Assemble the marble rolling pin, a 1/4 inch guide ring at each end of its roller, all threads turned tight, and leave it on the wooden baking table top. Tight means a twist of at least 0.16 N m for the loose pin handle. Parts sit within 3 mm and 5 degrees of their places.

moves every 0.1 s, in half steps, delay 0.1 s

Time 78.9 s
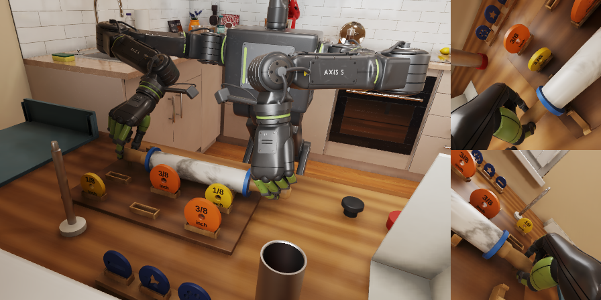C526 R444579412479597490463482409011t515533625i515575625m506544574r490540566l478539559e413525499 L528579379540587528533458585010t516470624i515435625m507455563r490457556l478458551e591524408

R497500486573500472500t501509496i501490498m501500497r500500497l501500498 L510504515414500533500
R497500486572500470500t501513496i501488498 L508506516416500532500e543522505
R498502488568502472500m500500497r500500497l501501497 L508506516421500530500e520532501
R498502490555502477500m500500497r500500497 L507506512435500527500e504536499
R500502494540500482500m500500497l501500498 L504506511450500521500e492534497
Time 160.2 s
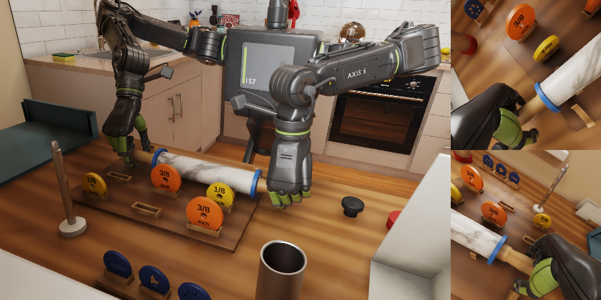C526 R450581410520598504465511407025t515519624i515575625m506544574r490540565l479539559e416511499 L533582381533579552528439574026t516482624i515425625m506457573r490459565l478460558e592515410

hold
Rt500505500i500495500 Lt500496500i500504500
Rt500504500i500495500 L503500503500500500500t500497500i500504500
Rt500504500i500495500 Lt500497500i500504500
Rt500504500i500495500 Lt500497500i500504500
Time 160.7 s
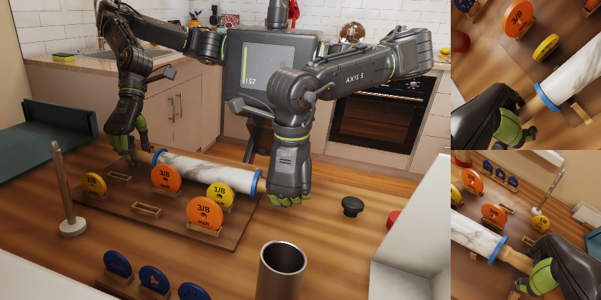C526 R450581410519598500465507407017t515524624i515570625m506544574r490540566l479539559e415512500 L534582381535575556527434570019t515477624i515430625m506457573r490460566l479461559e589517409

Rt500504500i500501500 Lt500496500i500504500
Rt500505500 Li500504500
Rt500505500 Lt500496500i500505500
Rt500504500 Lt500496500i500499500
Rt500504500 Lt500496500i500499500
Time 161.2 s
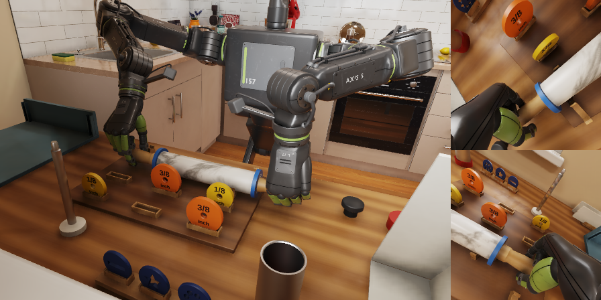C526 R450581410519598500465507407011t516531625i515569626m506544574r490540566l479539559e416512500 L534582381535575556527434570012t515472624i515435626m506457573r490460566l479461559e590517409

Rt500501499i500498499 Lt500496500
Rt500510496i501488497m500500499r500500499l500500499 Lt500497500
Rt502522492i503477493m500500497r500500497l501500497 Lt500496500
Rt503533485i505468487m500500497
Rt503528488i504474490m500500497r500500497l501501497 Lt500499500i500502500
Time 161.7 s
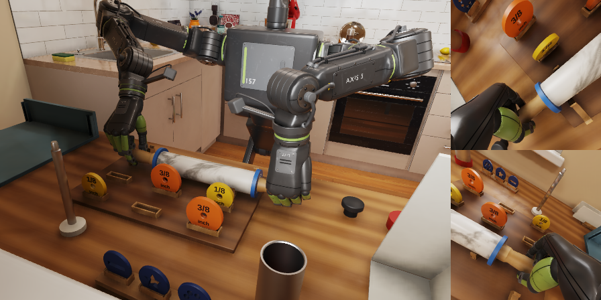C526 R450581410519598500465507407006t515534624i515566625m506544572r490540564l479539558e416512500 L534582381535575556527434570007t515467624i515434626m506457573r490460566l479461559e590517409

Rt502522491i502481493m500500497r500500497 Lt501487495i502516495m500500499r500500499l500500499
Rt503523490i504481493m500500497l500500498 Lt503475489i505527489m500500497r500500497l501500497
Rt503526488i504478491m500500497r500500497l500500498 Lt503469485i506532485m500500497
Rt503527488i504476490m500500497l500500498 L501496502498500501500m500500497r500500497l501499497
R503492501502500499500t503521492i503482494r500501497l500501498 L501494502494500502500t503471486i501527487m500500497r500500497
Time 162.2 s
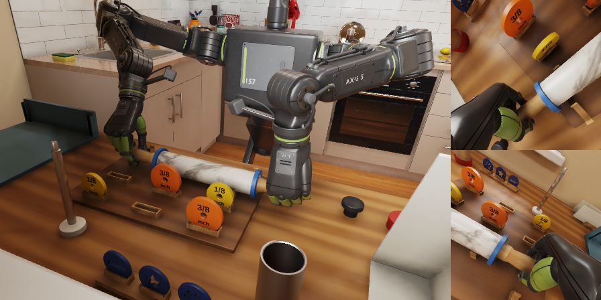C526 R450582410519598501465507407003t515536623i516563624m506545566r490540560l479539554e416512500 L534583381535574557527434570000t516463623i520440624m506456569r490460563l479461557e590517409

R500490500507500497500t504523490i504480492m500500498l500501498 L503492501489500504500i503526488m500500497l500500498e510486503
R500490500515500494500t503521491i503481493m500500498 L504490500483500506500m500500497r500500497l500500498
R500490500521500492500t502520492i502481493r499501499l500501499 L504488500478498509500
R500490500526500490500t502522491i503479492 L505490502472498511500t505472486m500500498r500499497l500499498
R498490501530502489500t503525488i504477490r499501499l500501499 L503490503466498513500
